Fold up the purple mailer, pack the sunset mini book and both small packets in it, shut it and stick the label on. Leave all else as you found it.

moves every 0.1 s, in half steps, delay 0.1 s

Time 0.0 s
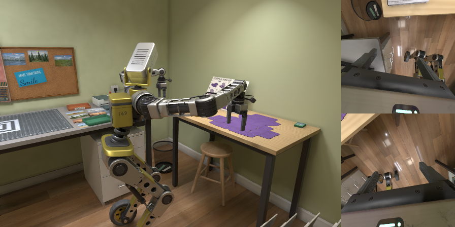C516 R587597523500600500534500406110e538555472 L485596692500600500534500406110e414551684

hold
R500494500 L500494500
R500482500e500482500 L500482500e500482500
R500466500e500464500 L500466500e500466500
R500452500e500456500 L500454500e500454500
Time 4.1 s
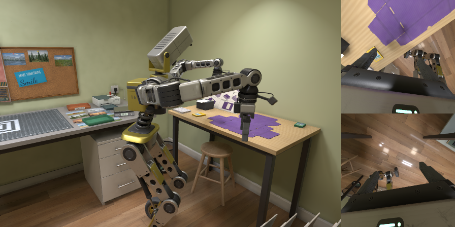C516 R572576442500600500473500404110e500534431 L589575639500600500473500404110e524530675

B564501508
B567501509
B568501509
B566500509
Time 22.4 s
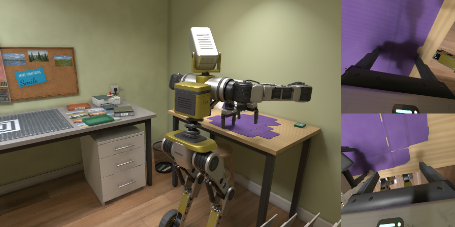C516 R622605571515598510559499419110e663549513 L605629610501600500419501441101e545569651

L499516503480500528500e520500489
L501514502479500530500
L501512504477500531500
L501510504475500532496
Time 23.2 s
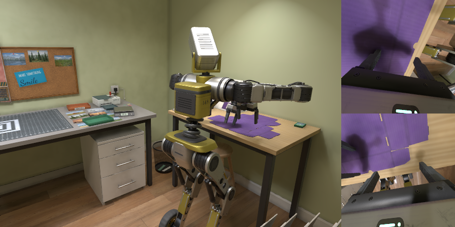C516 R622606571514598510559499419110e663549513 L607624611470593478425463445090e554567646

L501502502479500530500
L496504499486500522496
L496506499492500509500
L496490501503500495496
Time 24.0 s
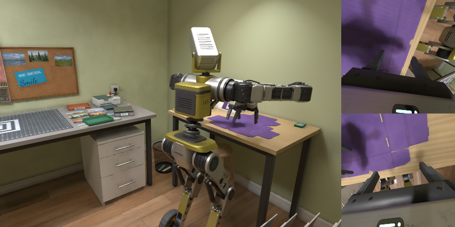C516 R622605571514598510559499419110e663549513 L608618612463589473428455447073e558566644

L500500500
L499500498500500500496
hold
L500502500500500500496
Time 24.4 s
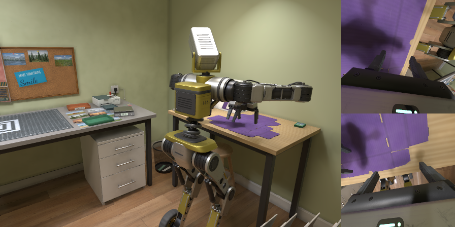C516 R622606571514598510559499419110e663549513 L608618612464589473428455447065e558565644

hold
L500500500500500500496
hold
L500500500500500500496
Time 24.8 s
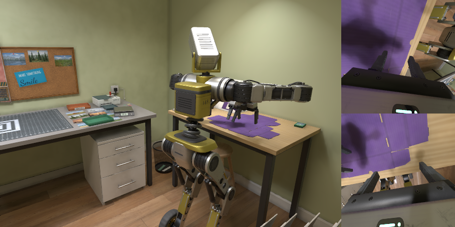C516 R622606571514598510559499419110e663549513 L608618612464589473428455447057e558565644

hold
L500500500500500500496
hold
L500500500500500500496
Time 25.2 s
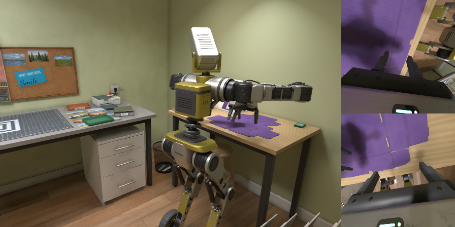C516 R622606571514598510559499419110e663549513 L608618612464589473428455447049e558565644

hold
L500502500500500500496
L500502500501500497540
L497510497509500489540
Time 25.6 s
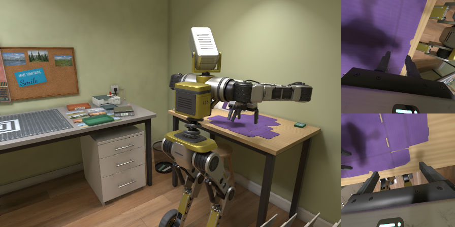C516 R622606571514598510559499419110e663549513 L608618612464589473428455447042e558565644

L492516494516500480540
L489518493519500475526e465494527
L489516493518500473500
L491516492519500475500
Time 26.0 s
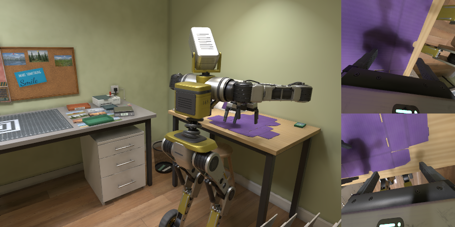C516 R622606571514598510559499419110e663549513 L606621611478596484422473443107e553565648

L491518492519500475500
L491518492517500475500
L492520494516500478500
L495524497511500488500
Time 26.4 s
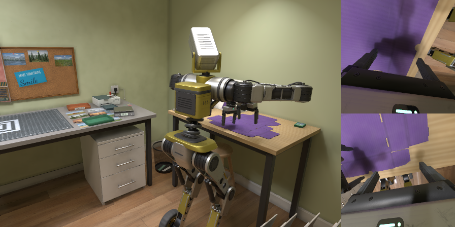C516 R622606571514598510559499419110e663549513 L604625610497600497419496441107e547565651

L497526499504500494500
L499528498
L500526500
L500524500
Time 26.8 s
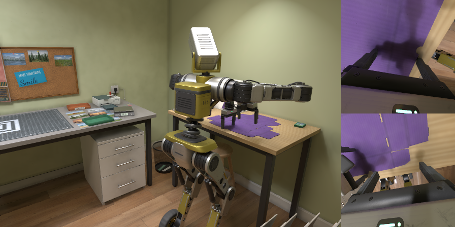C516 R622605571515598510559499419110e663549513 L604629609502600501419503441106e545568652

hold
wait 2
L501524502499500503496
L503524503
L503524501497500503496
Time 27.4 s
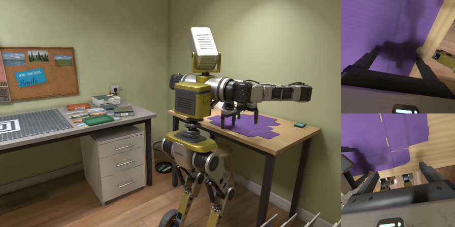C516 R622606571515598510559499419110e663549513 L604629610502600501419502441105e545568652

hold
L501524502497500503496
hold
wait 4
L500524500492500509500
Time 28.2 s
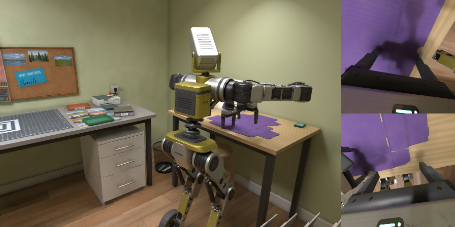C516 R622606571515598510559499419110e663549513 L604629610502600501419502441102e545568652

L500522500489500516500
L498518501482500523496
L498516501479500526500
L501514502479500530500
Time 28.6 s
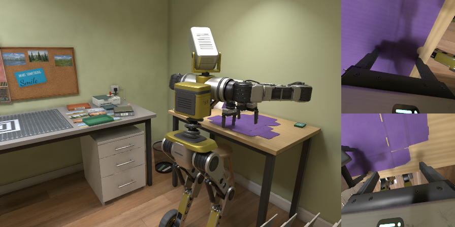C516 R622605571515598510559499419110e663549513 L605628610495600496420494441100e547568651

L501512502477500531500
L501510502477500531496
L501508504475500532500
L501506504475500534496
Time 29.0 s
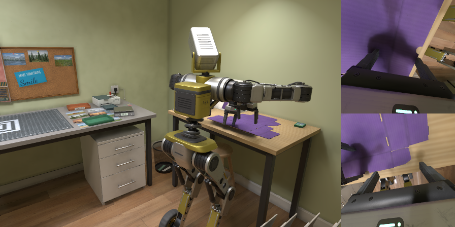C516 R622606571515598510559499419110e663549513 L605625610479597484422474443098e551567649

L504504505477500533500
L504504505477502533496
L504502505479500530500
L501508502484500520496
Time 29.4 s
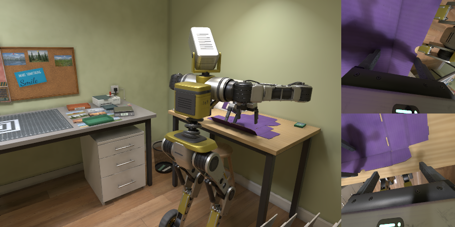C516 R622605571515598510559499419110e663549513 L607622611461587471430451448092e558568644

L498508501492500509500
L501494502504500494496
L503478503512500485500e484474522
L503474503508500487496e487474519
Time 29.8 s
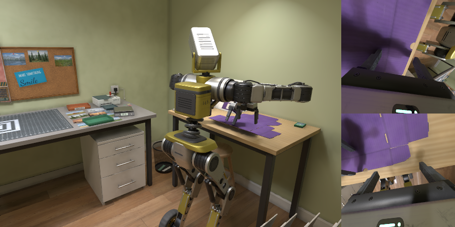C516 R622606571514598510559499419110e663549513 L608621612460587471430451448086e560568642

Le496488508
L500498500498500501496
hold
L500500500500502500496
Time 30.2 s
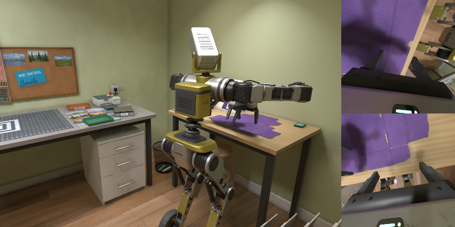C516 R622606571514598510559499419110e663549513 L608618612464589473428455447078e558564645

hold
L500502500500500500496
hold
L500500500500500500496
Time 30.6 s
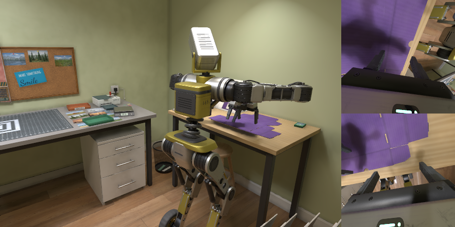C516 R622606571514598510559499419110e663549513 L608618612464589473428455447070e558564644

hold
L500500500500500500496
hold
L500500500500500500496
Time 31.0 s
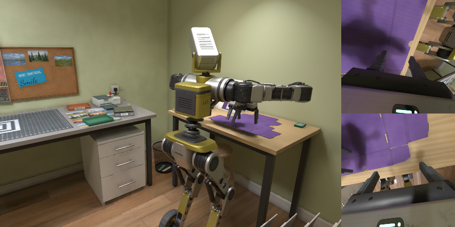C516 R622606571514598510559499419110e663549513 L608618612464589473428455447062e558564645

hold
L500500500500500500496
hold
L500500500500500500496
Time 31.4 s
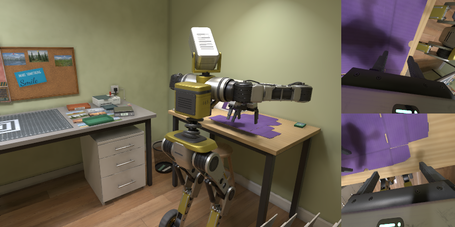C516 R622606571514598510559499419110e663549513 L608618612464589473428455447054e558564645

hold
R493506504503500497500 L510502505501500497540
R470522517509500489500 L537508521510500486540
R446536529513500483500 L563512536518500477540
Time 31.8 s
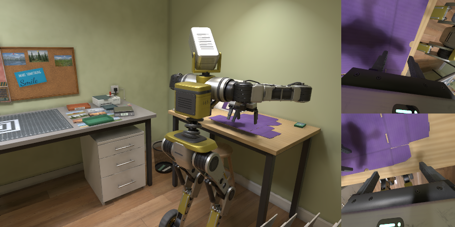C516 R621607572516598511559500419110e663549514 L609619613465590474427457447071e558564644

R438540536516500480500 L574512543520500472500
R441540539514500480500 L576512544520500472500
R446540541511500484500 L574514545522500471500
R455540543509500489500e455528580 L573514541522500471500
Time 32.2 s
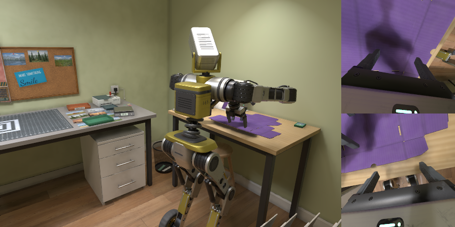C516 R608615580530593521559499419110e658556534 L625621622484598488421480442095e562562641

R465540546506500494500 L566514539519500475500
R470540550503500497500 L555518532514500480500
R476540553502500499500 L537526523508500487500
R480536547 L524530515
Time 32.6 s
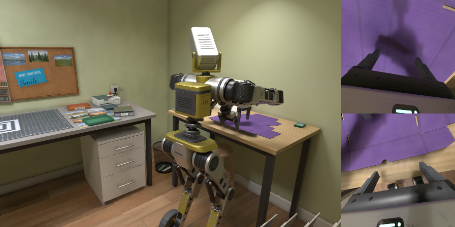C516 R601624590535591524559499419110e649563549 L638625629500600500419500441095e566561637

R488520527 L516532511
R499506511 L511528507
R516498511 L506518504502500499500
R528492520
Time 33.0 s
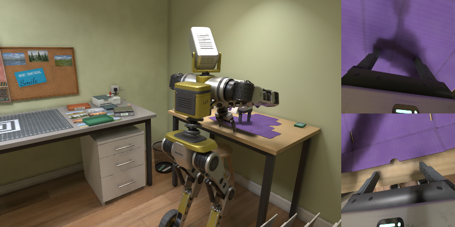C516 R599627595534591525559500419110e645566553 L640629631500600500419500441096e569564633

R530474521
R530458521e515464493
R538454525
R544460531
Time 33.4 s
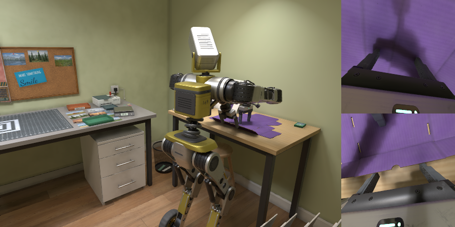C516 R605621600534591525559500419110e648561551 L641629632500600500419500441095e570564633

R550474536
R553486539
R556502540
R553514537
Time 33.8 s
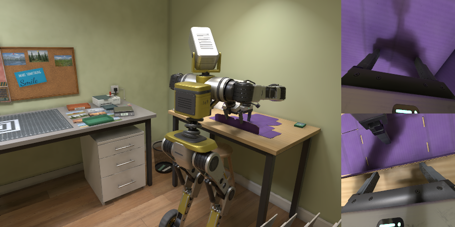C516 R615616607534591525559500419110e651557548 L641629632500600500419500441095e570564633

R547526533e503502495
R538532525
R527532518
R519528513
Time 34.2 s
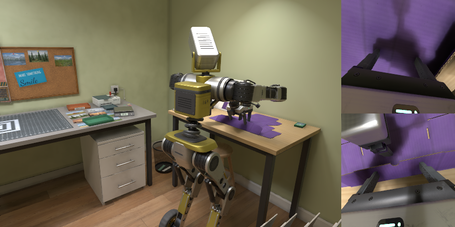C516 R623621612534591525559500419110e652557546 L641629632500600500419500441095e570564633

R518534511
R518538511
hold
R513532506
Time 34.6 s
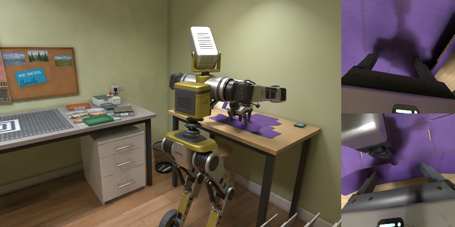C516 R624623613535590526559500419110e651559546 L641629632501600501419501441095e570564633

hold
R508520504
R496498495
R480476484
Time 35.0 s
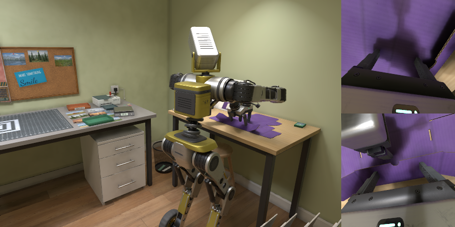C516 R624623613535590526559500419110e651559546 L641629632500600500419500441095e570564633

R463466472
R454470465e498484507 L499504504
R449482462e494488513 L496468508
R454484457499500503500 L491432510
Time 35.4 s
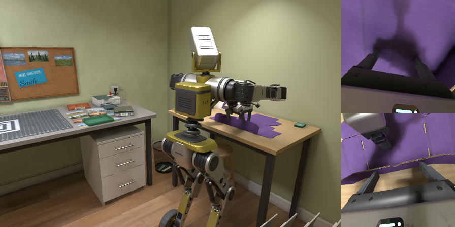C516 R616617608534590525559500419110e651556547 L641628632500600500419500441095e569564633

R477464444494502506500 L478418499503500495500e469458544
R512448437490510514500 L463434485503500495500e460462549
R547454433487522523500 L443460469504500494500
R571468434483534531500 L430478456506500494500
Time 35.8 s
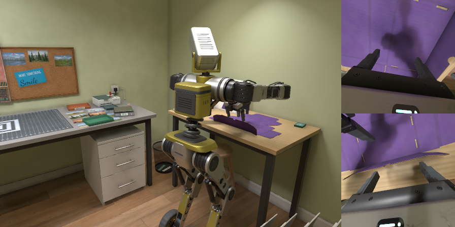C516 R614609596529594520555501416110e654553543 L635613631504600502419504441095e563556641

R583478434481542536500 L423486448506500492500
R586482437481544536500 L421488447506500492500
R582486443481544536500 L421492447506500492500
R573488452479544537500e509498432 L427500453506500494500
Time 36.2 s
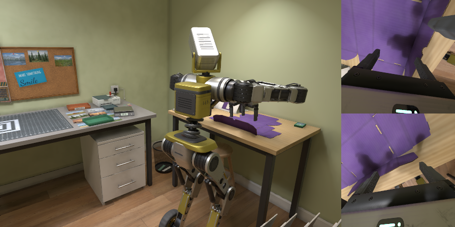C516 R632604582506600501527499404110e662552520 L619610620511599507420513442095e551555651

R558494466479544537500e503500459 L446516465505500496500
R544498479479544537500e501502478 L470536479501500497500
R531504492479544537500 L491556492
R523506501481542536500 L503558501
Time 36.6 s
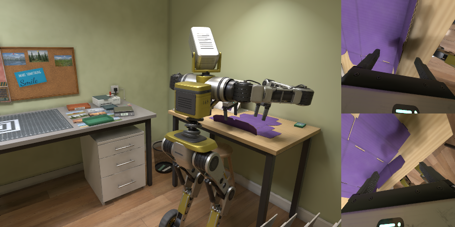C516 R643603575476596489497488401110e663552510 L609615613514598510420517442095e546557654

R518508504481542538500 L505536503
R518508504479542539500
R518506504479542539500
R516506503484538533500
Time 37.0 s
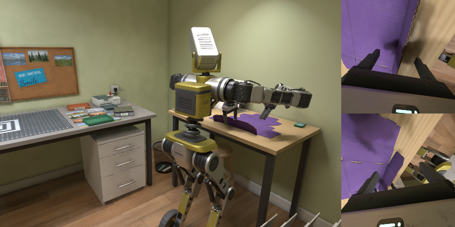C516 R647604576446583487473468409110e663556512 L609621614514599510420517442095e545561653

R507504502491522518500 L500500500
R503502501
hold
hold
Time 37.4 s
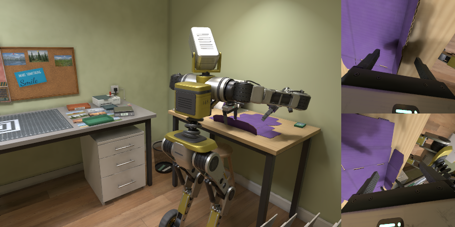C516 R649604577435576491465460416110e662559513 L609621614514599510420517442095e545561653

hold
R500500500500500500490 L500500500500500500460
L500500500500500500460
L500500500500500500460
L500500500500500500460
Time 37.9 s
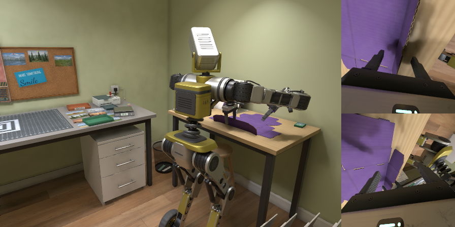C516 R649605577435576491465460415100e662559513 L609621614514599510420517442059e545561653

L500500500500500500460
L500500500500500500480
hold
hold
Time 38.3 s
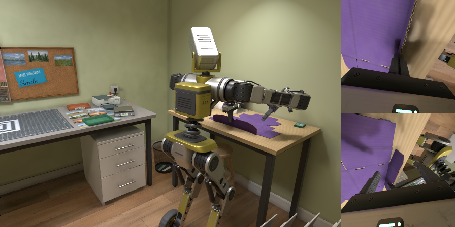C516 R649604577435576491465460415100e662559513 L609621614514599510420517442002e545561653

hold
R504502501493512511500 L498486501497500505500
R514504504486530528500 L496462499492500513500
R518506504481542538500 L492442494487502519500
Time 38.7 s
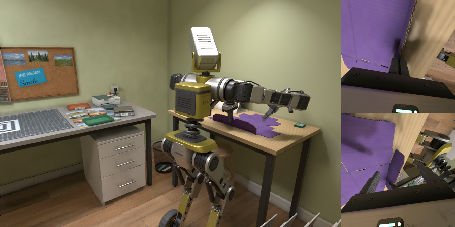C516 R649605577431572492462455419100e662560513 L609619614512599508420514442002e545561653

R521506506479544539500 L485436488484502520500e512466498
R519506506481542538500 L475432481484502520500e510464499
R519506506481542538500 L464430474484500522500
R518508504481544538500 L457430468483500525500
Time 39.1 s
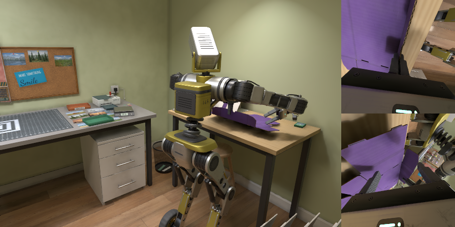C516 R654606578413549509456433441100e661565515 L605605611497600497419496442002e547554653

R519506506481544538500 L455432467483500525500
R521506506479542539500 L452434465484500522500e503466501
R519508506479542539500 L450436464484502520500
R518508504481544538500e490536465 L464456476489502516500e496468501
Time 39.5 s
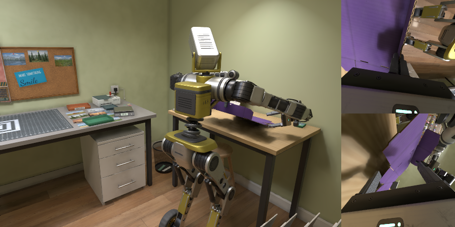C516 R658607579409526532463414466100e659571514 L595590604480597486421476443002e548548653

R518506504481544538500e487540456 L484482491494500508500
R489508510486530528500e485532450
R445510519e482528447 L500500500
R427506535e486526471
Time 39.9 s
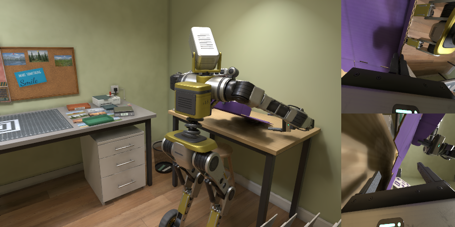C516 R658609581416510553478404484100e656579505 L592586602475595482423469445002e547544654

R439502552
R452500563
R454500564
R467502545
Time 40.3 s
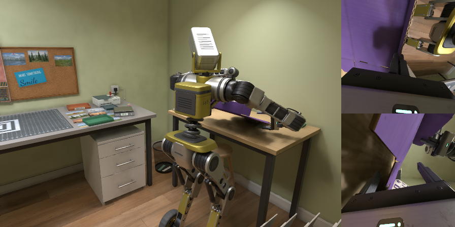C516 R645610592416511553478404484100e654583504 L592586602475595482423469445002e548544654

R486500520
hold
hold
hold
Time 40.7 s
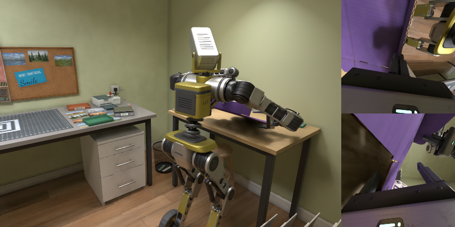C516 R642610596416511553478404484100e653584507 L592586602475595482423469445002e548544654

R502500499500502500460
R502500499500502500460
R500500500500500500460
R498500501500498500460
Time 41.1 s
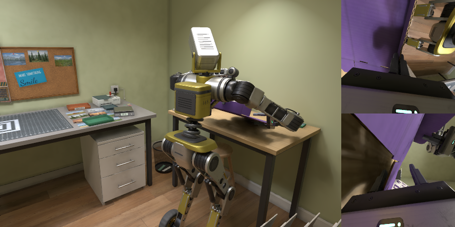C516 R642610596416511554478404484045e654584507 L592586602475595482422469445002e548544654

R498500501500500500461
R498500501500500500500
hold
hold
